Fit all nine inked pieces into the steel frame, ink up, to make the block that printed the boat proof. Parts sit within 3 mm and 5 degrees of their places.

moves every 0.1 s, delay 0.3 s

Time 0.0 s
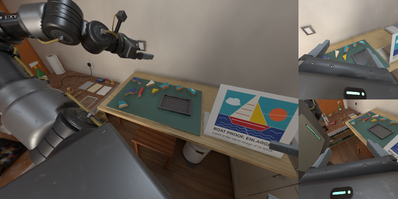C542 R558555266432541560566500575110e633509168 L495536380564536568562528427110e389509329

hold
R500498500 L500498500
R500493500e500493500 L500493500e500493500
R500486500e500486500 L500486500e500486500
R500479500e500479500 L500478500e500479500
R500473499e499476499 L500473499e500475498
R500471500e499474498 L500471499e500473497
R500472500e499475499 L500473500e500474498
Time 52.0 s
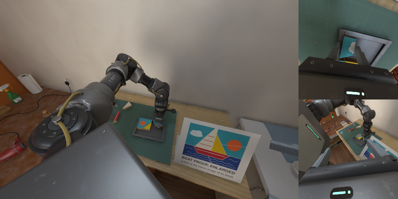C542 R558555266432541560566500575110e632509168 L518658365501600501478501402048e469553373

L449484494508469493500
L447488494508467493500e445496494
L446492494508466494500
L445493493507465494500
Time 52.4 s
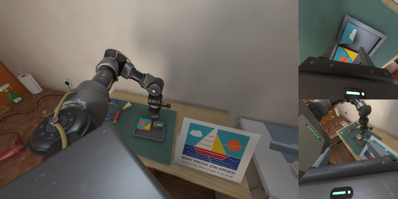C542 R558555266431541560566500575110e632509168 L507650364505599509505508400069e450549374

L443495492506465494500
L441496492504464494500
L439498492502463495500
L438499491501462496500
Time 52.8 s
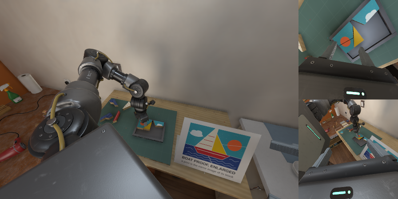C542 R558554266432541560566500575110e632508168 L486646362507597521548515414069e430549369

L439501490499463497500
L440502489497463497500
L440503489495464497500
L442503488494464496500e444500449
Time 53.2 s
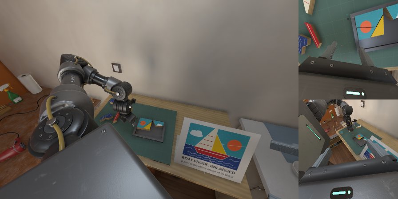C542 R558554266432541560566500575110e633508168 L464645359502596526583513446069e409552359

L443504488493465496500e451494448
L443505489492466496500
L446506489491467495500
L448507489491467494500
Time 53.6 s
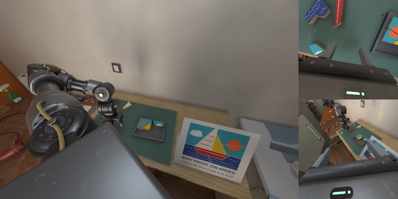C542 R558554266431541560566500575110e633508168 L441646355496598519599506490069e387553340

L455508490493470495500
L460510491494474496500
L470511494496481497500e490502476
L480512497497487498500e493505485
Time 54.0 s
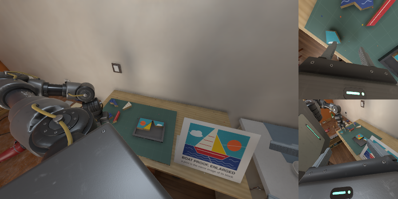C542 R558555266432541560566500575110e633509168 L419649351498600505593500537069e374551321

L491510499
L497508499
L500505500
hold
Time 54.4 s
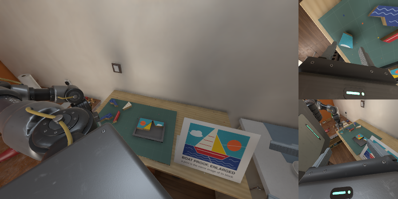C542 R558554266432541560566500575110e633508168 L410653349500600500584500554069e372551315

L500502500
hold
L500500500
hold
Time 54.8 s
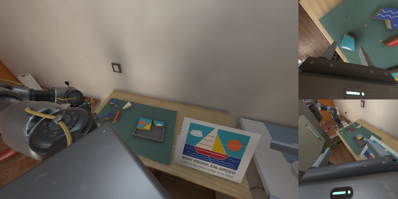C542 R558554266432541560566500575110e633508168 L410655349500600500584500554069e372552315

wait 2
L500505500
L499511501
L499516501
L499516501
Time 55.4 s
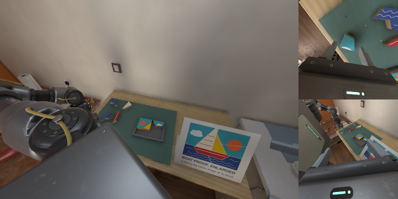C542 R558554266432541560566500575110e633508168 L410655349500600500584500554069e372552316

L499513500
L500509500
L500505500
L500503500
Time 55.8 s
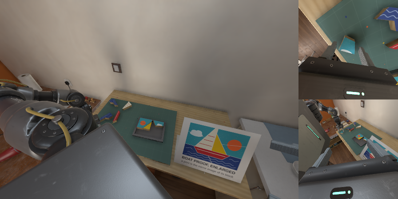C542 R558554266432541560566500575110e633508168 L410661349500600500584500554069e373554318

hold
hold
hold
L500500500500500500460
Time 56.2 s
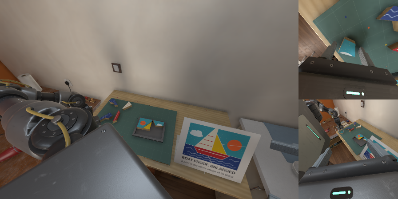C542 R558554266432541560566500575110e633508168 L410663349500600500584500554069e373554319

L500500500500500500460
L500500499500500500460
Le499503497
L500500500500500500460
L500500500500500500490
L500500500500500500490
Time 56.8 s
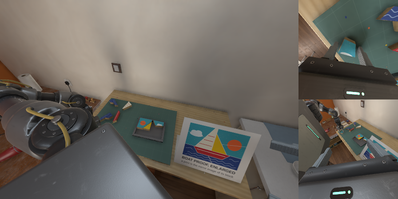C542 R558554266432541560566500575110e633508168 L410663349500600500584500554048e373554318

L500500500500500500490
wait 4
L500493500
L501485500500502500500
L508477500501508501500
L516474501502516502500
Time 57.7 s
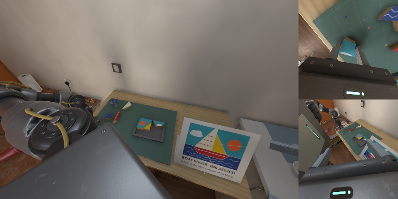C542 R558554266432541560566500575110e633509168 L410663349500600500584500554048e373555318

L527476502503526503500e505494514
L534480504504533504500e509498522
L538485505505538505500e515500530
L539489505506538505500e519500534
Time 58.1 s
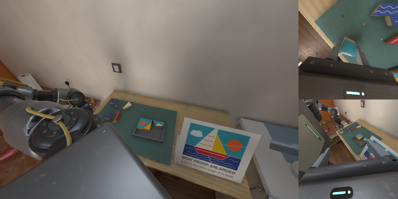C542 R558554266432541560566500575110e633509168 L414654349499600502590500543048e374551319

L539492504506538505500e523500537
L538493505505538505500e526502538
L538494507505538506500
L538495510505539506500
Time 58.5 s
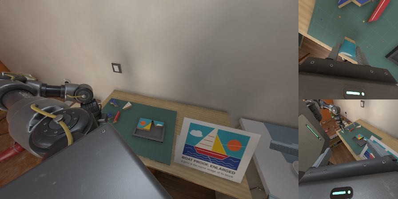C542 R558554266432541560566500575110e633509168 L427649351495599510600505496048e380551331

L539496511505538506500
L540497510504538506500
L542497507503539506500e542502538
L543497505502539506500e544499535
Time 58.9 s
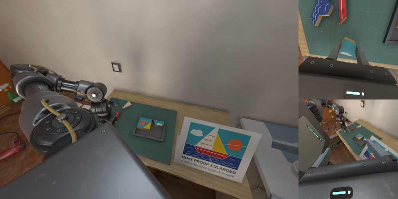C542 R558553266432541560566500575110e632508168 L442645354495598520585514449048e392552346

L543498503502539506500e546499531
L543499499501539506500
L543499496500540506500
L542500495499539506500
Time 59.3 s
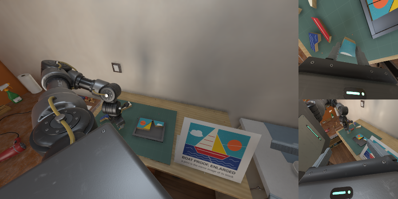C542 R558555266432541560566500575110e633509168 L458646356499597525548522415048e408554359

L541501495499539506500
L541501496498539506500
L540501498497539506500
L541502500497539506500e534498511
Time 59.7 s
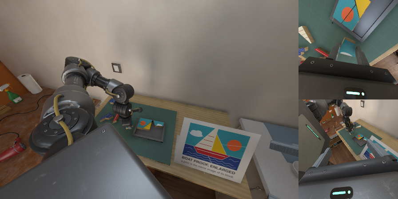C542 R558554266432541560566500575110e633508168 L476646355505597524491524403048e425555367

L540503501496539506500e536497508
L540503501496539506500
L539503500495539506500
L539503500495538506500
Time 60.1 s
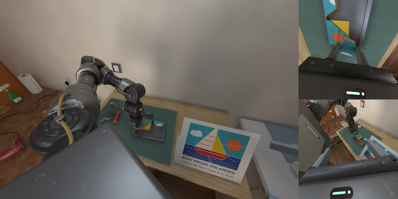C542 R558554266432541560566500575110e633508168 L489647354507598518449519416048e439555372

L538505500495538506500
L536506500495537506500
L533507500495534505500
L529508500496529504500
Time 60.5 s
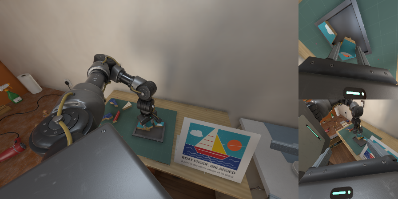C542 R558554266432541560566500575110e633508168 L504648354505599509413509451048e452555374

L521509500497522502500
L515510500498516501500
L507509500e511501499
L503507500500503500500e507502499
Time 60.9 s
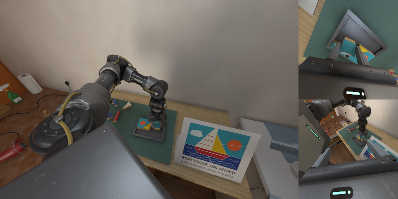C542 R558554266432541560566500575110e632508168 L516651354501600501400501494048e465556374

L500504500e502499500
L500503500500500500500e500501500
Le500500500
hold
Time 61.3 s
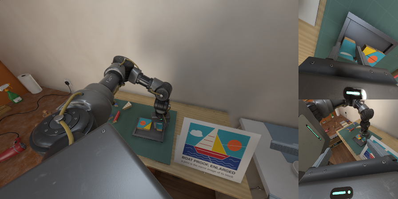C542 R558554266432541560566500575110e633508168 L519654354500600500400500501048e468557373

hold
hold
hold
L500501499
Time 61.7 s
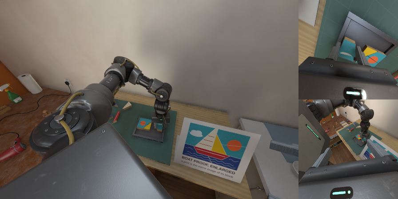C542 R558555266432541560566500575110e633509168 L518655355500600500400500501048e468558373

L500503499
L500506499
L499509500
L499511500
L500512500
L501511501
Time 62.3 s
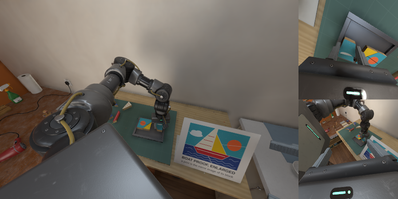C542 R558555266432541560566500575110e633508168 L519656354500600500400500501048e468559373

L502509501
L502506501
L503502502
L502501501
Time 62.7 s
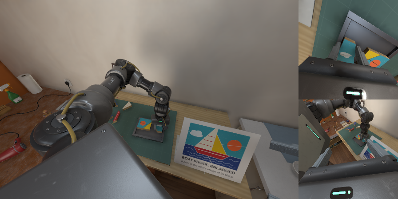C542 R558555266432541560566500575110e633508168 L519661355500600500400500501048e469562373

hold
hold
hold
L500500501500500500510
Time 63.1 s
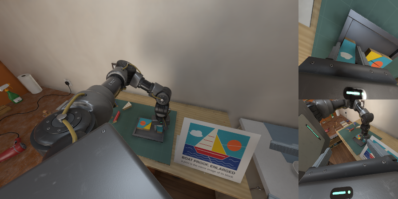C542 R558555266432541560566500575110e633509168 L519662355500600500400500501048e470562373

hold
hold
L500500500
L500497500
L500490499
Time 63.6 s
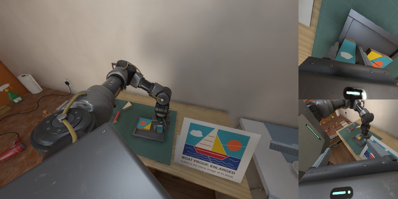C542 R558555266432541560566500575110e633509168 L519662355500600500400500501058e470562373

L498482502501496500500
L493475505502489499500
L488475511503480497540
L483478516504472496540
L480484519505466495540
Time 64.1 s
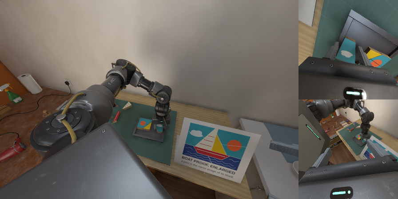C542 R558555266432541560566500575110e632509168 L518656356501600501400501496058e468559373

L478488521506464494540
L479491521506464493532
L479493521506465492500
L479494520505465492500
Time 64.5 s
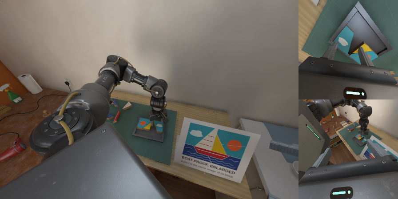C542 R558555266432541560566500575110e633509168 L513650362504600507408507462079e456556374

L478495520505464491500e471497495
L478495521505464491500
L477496521505464491500
L477497521504464490500
